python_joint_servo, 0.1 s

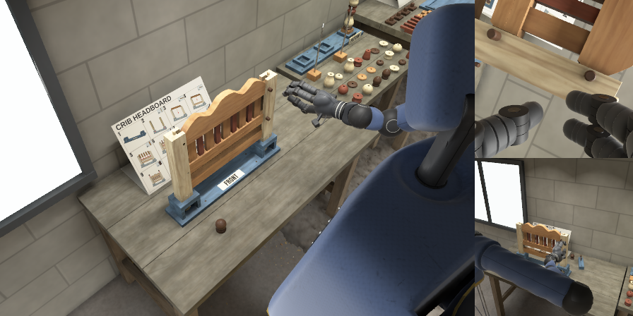R joints 61 83 -101 133 33 -28 43, 706 -365 1033, 95 26 -18, 7 37 93, 20, tips 0 -22 177, 15 21 178, -15 20 178. Torso joints 733. Base. Camera -76 416 1889, 55 -39 -74, -57 -82 1
arm.servo_j([1.063, 1.454, -1.770, 2.321, 0.583, -0.495, 0.748])
arm.gripper.move(0.020)
arm.move_thumb(0.000, -0.022, 0.177)
arm.move_index(0.015, 0.021, 0.178)
arm.move_middle(-0.015, 0.020, 0.178)
torso.move(0.733)
base.move(0.000, 0.000, 0.000)

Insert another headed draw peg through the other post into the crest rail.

arm.servo_j([1.164, 1.511, -1.700, 2.284, 0.156, -0.488, 0.829])
base.move(0.000, 0.000, -0.001)
